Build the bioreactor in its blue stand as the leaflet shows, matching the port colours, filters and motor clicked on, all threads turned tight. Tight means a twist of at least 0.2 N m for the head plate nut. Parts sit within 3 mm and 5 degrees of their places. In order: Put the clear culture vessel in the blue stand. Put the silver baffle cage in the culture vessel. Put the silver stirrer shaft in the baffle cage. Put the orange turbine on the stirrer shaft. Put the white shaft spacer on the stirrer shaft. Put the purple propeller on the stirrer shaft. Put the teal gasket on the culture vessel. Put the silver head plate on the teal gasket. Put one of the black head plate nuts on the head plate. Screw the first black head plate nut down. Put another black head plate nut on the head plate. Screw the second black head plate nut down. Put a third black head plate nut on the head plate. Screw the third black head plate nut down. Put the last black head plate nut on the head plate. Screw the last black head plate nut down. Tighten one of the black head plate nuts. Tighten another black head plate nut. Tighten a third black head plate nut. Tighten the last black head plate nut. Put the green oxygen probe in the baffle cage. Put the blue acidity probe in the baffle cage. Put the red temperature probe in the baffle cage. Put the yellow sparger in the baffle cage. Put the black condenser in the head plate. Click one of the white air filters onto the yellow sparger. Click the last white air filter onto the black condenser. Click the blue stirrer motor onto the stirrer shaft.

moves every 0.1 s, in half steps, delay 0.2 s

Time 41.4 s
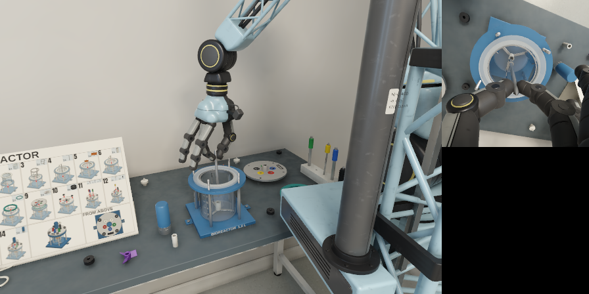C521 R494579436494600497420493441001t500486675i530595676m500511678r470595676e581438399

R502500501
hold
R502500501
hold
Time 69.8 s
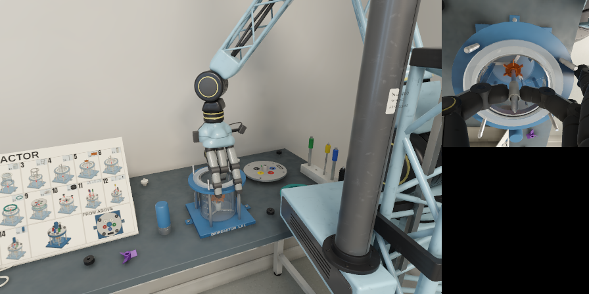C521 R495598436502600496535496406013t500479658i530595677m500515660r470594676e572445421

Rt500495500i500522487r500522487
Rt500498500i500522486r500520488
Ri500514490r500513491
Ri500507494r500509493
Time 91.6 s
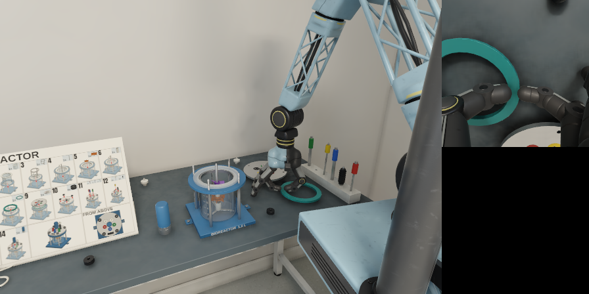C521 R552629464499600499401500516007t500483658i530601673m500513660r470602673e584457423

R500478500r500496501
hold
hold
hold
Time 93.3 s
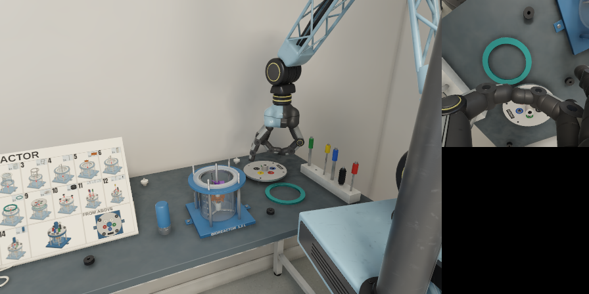C521 R547591463501600499402501520000t500486659i530594676m500503654r470594676e592442393

Rt500520485i500494503m500477485r500494503
Rt500517488i500492503m500482489r500492503
Rt500513490i500491503m500486492r500491503
Rt500510492i500491503m500491495r500491503
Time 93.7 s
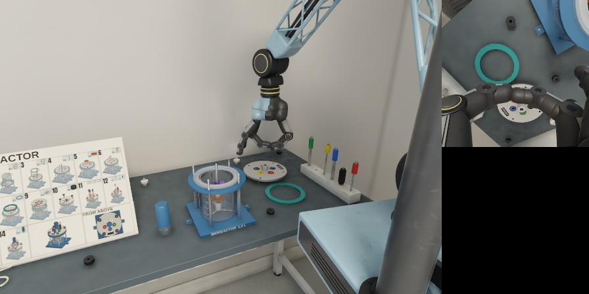C521 R538586461501600500403501526000t500486659i530594676m500503655r470593676e590441391

R503502497500488500500t500507493i500500501m500495497r500500501
R509504492500470500500t500497496i500519493m500509502r500519492
R514506488500452500500t500487498i500528487m500522505r500528487
R520508485500440500500t500484500i500527485m500525506r500526486
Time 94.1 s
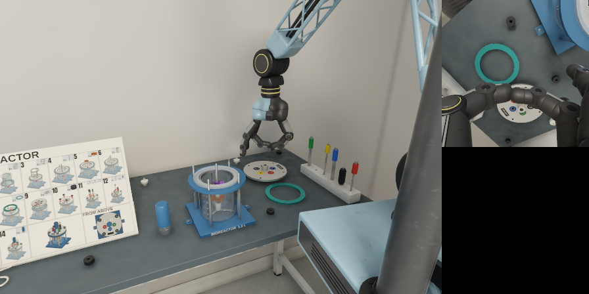C521 R539586461501600499403501523000t500485659i530584680m500503655r470584680e590441391

R522512484500432500500i500518488r500518489
R522514484500428500500t500493501i500515488m500508501r500515489
R522516484500428500500t500498500i500511491r500512491
R522516484500430500500
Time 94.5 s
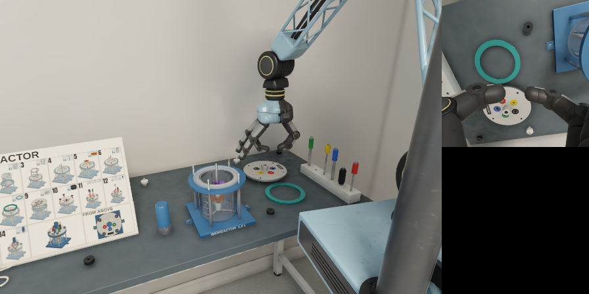C521 R542588458501600500401501484030t500472658i530614666m500525660r470613666e593441389

R523520482498430499500t500501500m500499500
R522522484498428499500
R522526484498428499500t500501500
R520530483499430502500t500501500
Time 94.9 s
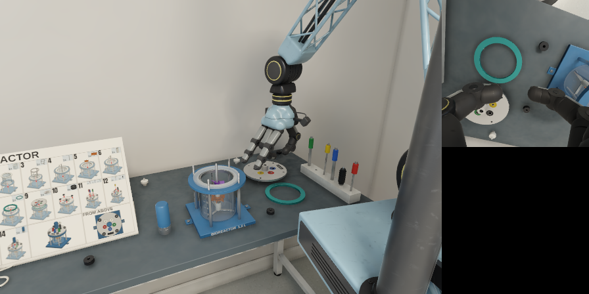C521 R547591454500600500422500437034t500470658i530624657m500527660r470625657e595440389

R521542482499430502500
R522556484500430500500t500501500m500499500
R519580487500444500500
R511602491500466500500
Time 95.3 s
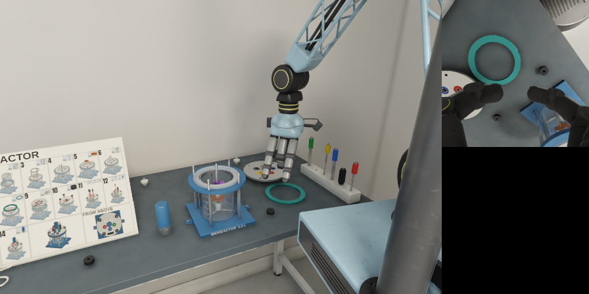C521 R551598451500600499463499407032t500471658i530624657m500527660r470625657e598441392

R504604495500484500500
R499586497
R499554497
hold
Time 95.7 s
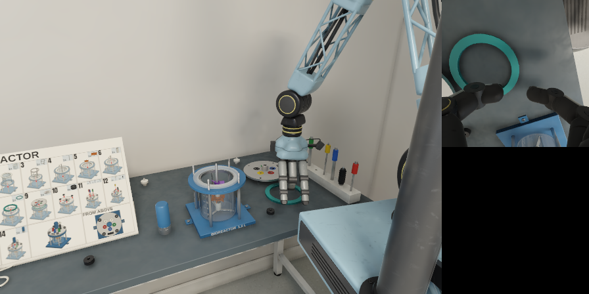C521 R554617449500600499491498400031t500472658i530624657m500526660r470625657e597448409

hold
R502498501
hold
hold
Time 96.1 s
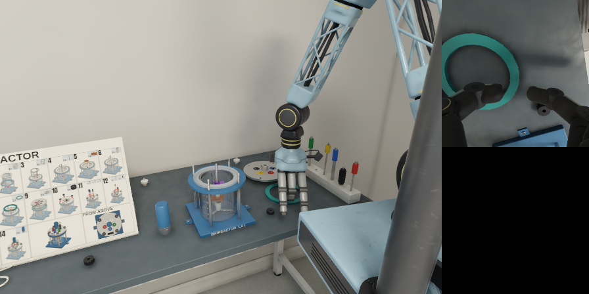C521 R554624449500600499491499400031t500472658i530624657m500526660r470625657e593451415

R500522500
R499544502
R499552502
R500540500501500498500
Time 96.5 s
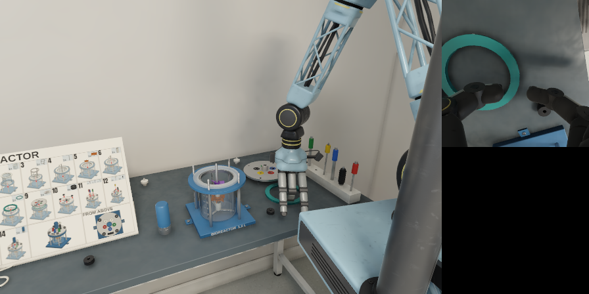C521 R554625449500600499491499400031t500472658i530624657m500526660r470625657e593452417

R501520498
hold
hold
Rt500503499i500498502m500494498r500498501
